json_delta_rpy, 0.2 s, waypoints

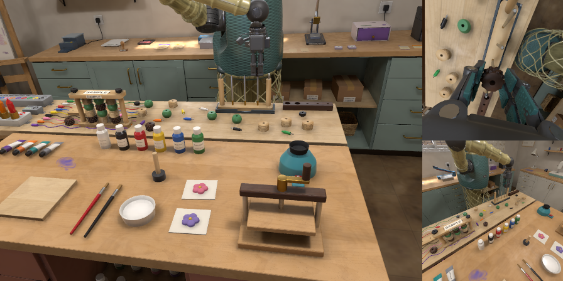R 557 1 1027, 0 0 -100, -99 16 0, 39. Base. Camera 1854 -112 1467, -86 -7 -51, -4 100 -7

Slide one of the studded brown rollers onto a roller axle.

{"arm": {"position": {"x": -0.8, "y": 0.0, "z": -13.6}, "rotation": {"roll": 0.0, "pitch": -0.1, "yaw": 0.1}, "grip": 0.26}, "base": {"forward": -0.1, "left": 0.0, "turn_left": 0.0}}
